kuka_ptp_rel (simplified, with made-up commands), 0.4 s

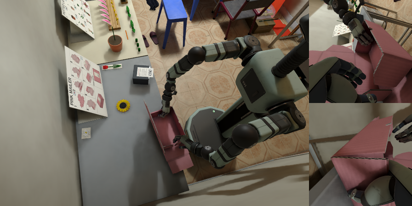R joints 98 -2 -9 80 -49 12 -94, 559 -83 21, 51 6 -86, -2 100 6, 5, tips 14 30 104, 18 46 104, 4 48 103, -10 49 102. L joints 114 4 -16 106 -59 22 -95, 519 150 102, 48 -4 -88, -27 94 -19, 31, tips 13 -16 105, 16 -61 106, 3 -59 105, -10 -60 102. Torso joints 779. Base. Camera 749 316 1161, -13 -39 -91, -97 24 4

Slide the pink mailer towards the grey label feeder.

R: GRIP(0.0)
L: PTP_REL {A1 2.21, A2 4.22, A3 -0.35, A4 3.95, A5 0.45, A6 0.00, A7 10.16}
L: GRIP(64.9)
L: SET_thumb({thumb_x -0.4, thumb_y 14.1, thumb_z -0.3})
L: SET_index({index_x -0.3, index_y -13.0, index_z -0.1})
L: SET_middle({middle_x 0.0, middle_y -14.6, middle_z -0.2})
L: SET_ring({ring_x 0.0, ring_y -14.1, ring_z 0.1})
